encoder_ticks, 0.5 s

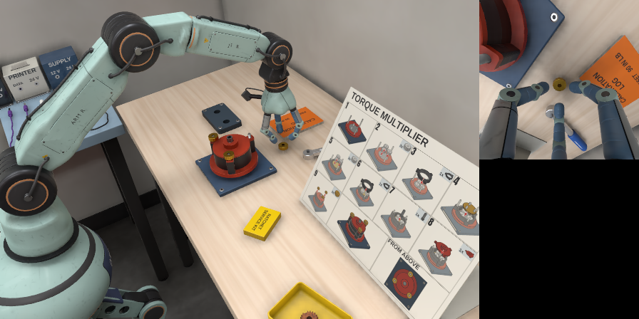R joints 0 39 69 0 62 -10, 595 1 52, 1 -1 -100, 98 18 1, 38, tips 0 -27 147, 23 13 147, -23 14 146. Torso joints 228. Base. Camera 122 -908 791, 27 74 -62, 89 -44 -14
2045,2488,2837,2044,2752,1936,38,0,-27,147,23,13,147,-23,14,146,228,0,0,2048

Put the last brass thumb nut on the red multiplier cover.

2046,2498,2838,2044,2741,1936,38,0,-27,147,23,13,147,-23,14,146,228,0,0,2048
